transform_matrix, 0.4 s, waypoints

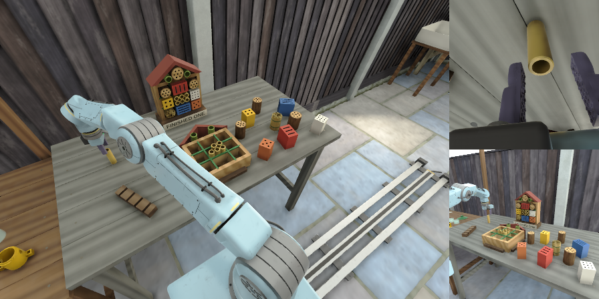R 735 248 92, 0 1 -100, 97 -25 0, 40. Base. Camera 7 143 717, 57 -35 -74, -53 -85 0
matrix: 0.252 0.968 0.000 0.735 0.968 -0.252 0.006 0.248 0.006 -0.001 -1.000 0.092; gripper: 0.040
base: 0.000 0.000 0.000

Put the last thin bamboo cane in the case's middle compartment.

matrix: 0.254 0.967 -0.002 0.738 0.967 -0.254 0.000 0.248 -0.001 -0.002 -1.000 0.077
